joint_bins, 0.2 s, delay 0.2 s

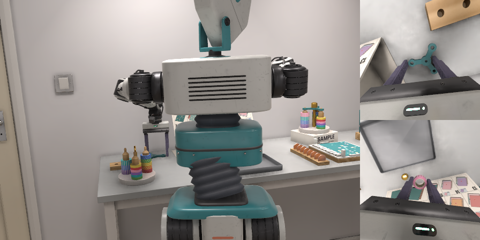R joints 95 11 -104 69 -81 79 64, 536 -44 113, 0 0 -100, 12 99 0, 45. L joints 85 27 -111 47 -77 70 25, 607 293 14, 0 0 -100, -11 99 0, 85. Torso joints 380. Base. Camera -1095 26 509, 98 8 -19, 7 -100 -5

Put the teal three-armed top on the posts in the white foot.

128 128 128 128 128 128 128 60 131 130 128 132 128 130 130 124 128 128 128 128
